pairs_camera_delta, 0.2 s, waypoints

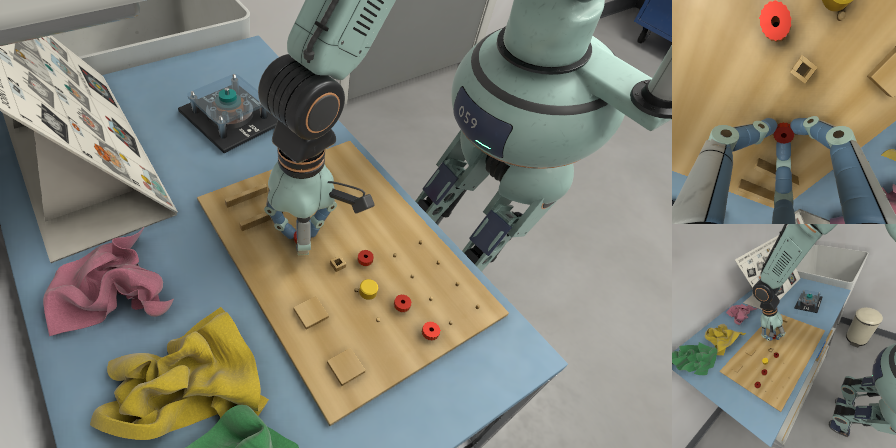R -53 17 739, -6 64 77, -80 43 -42, 19, tips 0 -18 146, 15 9 146, -15 8 146. Base. Camera 606, 6 -64 -77

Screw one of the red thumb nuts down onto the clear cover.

position x=+0 y=+0 z=+0 grip=-15 thumb thumb_x=+0 thumb_y=+7 thumb_z=-3 index index_x=-9 index_y=-5 index_z=-4 middle middle_x=+9 middle_y=-4 middle_z=-4
